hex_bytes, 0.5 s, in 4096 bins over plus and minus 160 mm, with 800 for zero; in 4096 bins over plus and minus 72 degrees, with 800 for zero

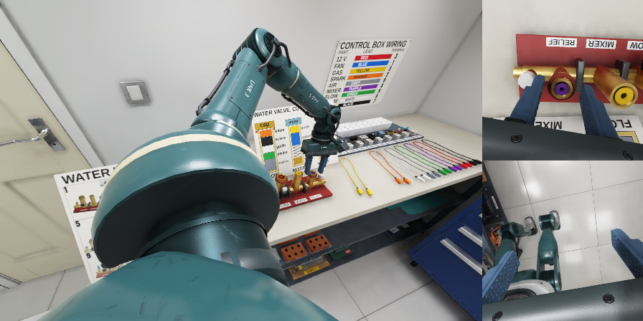R 355 165 -259, 0 100 0, 33 0 -95, 110. L 273 423 476, 2 99 -15, -99 0 -12, 43. Base. Head 71 38. Camera 533, 0 62 79, 100 0 0

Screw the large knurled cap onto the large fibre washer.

800800800800800800000755BC659980C7DE79C827800800800800800
